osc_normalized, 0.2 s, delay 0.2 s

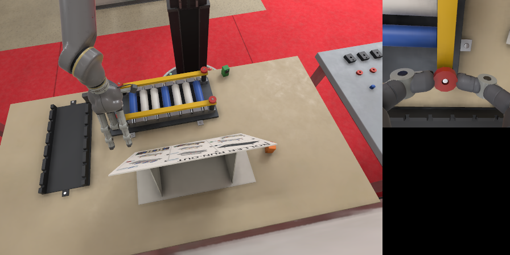R 589 -325 942, 3 0 -100, 100 6 3, 23, tips 0 -25 157, 30 117 164, 0 21 159, -30 115 165. Base. Camera 988 -84 1594, -44 2 -90, 11 99 -3

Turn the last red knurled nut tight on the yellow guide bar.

[-0.004, -0.004, 0.003, 0.001, 0.000, -0.646, 0.89, 0.000, 0.000, 0.000, 0.000, -0.030, 0.016, 0.000, 0.002, 0.006, 0.000, -0.032, 0.018, 0.000, 0.000, 0.000]
